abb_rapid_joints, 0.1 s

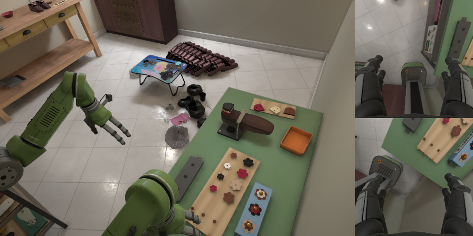R joints 21 -33 93 58 113 159 151, 424 -319 1050, 3 3 -100, 51 -86 -1, 126, tips 18 -74 147, 18 74 147, -18 74 147, -18 -74 147. L joints -12 26 45 42 130 139 -130, 625 69 1050, 7 -7 -100, 0 -100 7, 126, tips 18 74 147, 18 -74 147, -18 -74 147, -18 74 147. Torso joints 801. Base. Camera 323 -481 1669, 56 40 -73, 47 -87 -12
T_ROB_R: MoveAbsJ [20.7,-33.2,93.1,57.5,113.1,158.5,150.7], vmax, fine, tool0;
T_ROB_R: g_MoveTo 126.1;
T_ROB_R: Set_thumb [18.4,-73.8,146.7];
T_ROB_R: Set_index [18.4,73.6,146.7];
T_ROB_R: Set_middle [-18.4,73.6,146.7];
T_ROB_R: Set_ring [-18.4,-73.6,146.7];
T_ROB_L: MoveAbsJ [-11.7,25.6,45.2,42.2,130.0,138.9,-130.4], vmax, fine, tool0;
T_ROB_L: g_MoveTo 126.1;
T_ROB_L: Set_thumb [18.4,74.0,146.6];
T_ROB_L: Set_index [18.4,-74.1,146.5];
T_ROB_L: Set_middle [-18.4,-74.1,146.5];
T_ROB_L: Set_ring [-18.4,74.1,146.5];
Set_torso [801.1];
Set_base [0.0,0.0,0.0];

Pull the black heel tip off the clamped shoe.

T_ROB_R: MoveAbsJ [20.7,-33.1,93.1,57.5,113.1,158.5,150.7], vmax, fine, tool0;
T_ROB_L: MoveAbsJ [-11.8,25.6,45.2,42.2,130.0,138.9,-130.4], vmax, fine, tool0;
Set_base [17.3,23.8,-2.4];
